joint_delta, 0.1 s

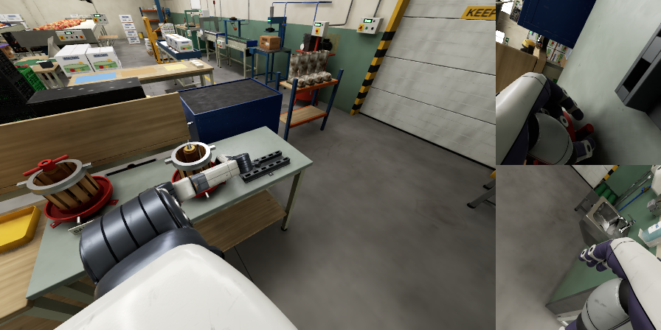R joints 112 67 -60 90 -96 106 -159, 491 -426 548, 0 0 -100, 100 0 0, 96, tips 15 -12 123, 21 106 124, 4 106 125, -13 107 122, -28 104 102. L joints 4 49 -8 88 -6 -93 67, 417 633 27, -31 36 -88, -35 -90 -24, 14, tips 15 -26 124, 15 -67 125, 6 -43 74, -10 -40 66, -21 -39 60. Torso joints 732. Head 50 43. Camera 104 63 649, 48 56 -68, 76 -65 0

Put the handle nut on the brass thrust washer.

L496499501495499507503494t500495500i500504500m500500500r500500499l500500500 E499500
